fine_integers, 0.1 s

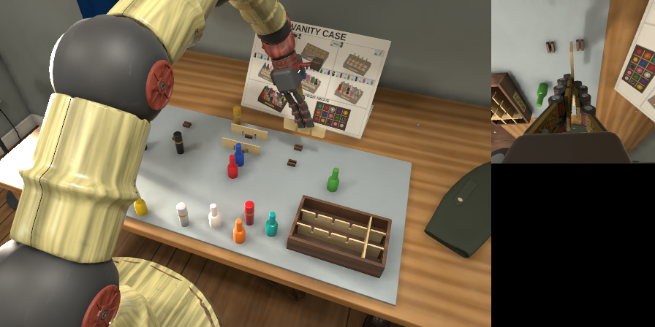R 778 -17 142, 4 -38 -93, 100 8 1, 3. Base. Camera -22 -247 820, 61 32 -72, 45 -89 -1
77835,-1719,14212,19232,20721,-3707,309,0,0,0

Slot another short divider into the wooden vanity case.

76140,-3308,15381,20578,19669,-4118,0,6,-1,3
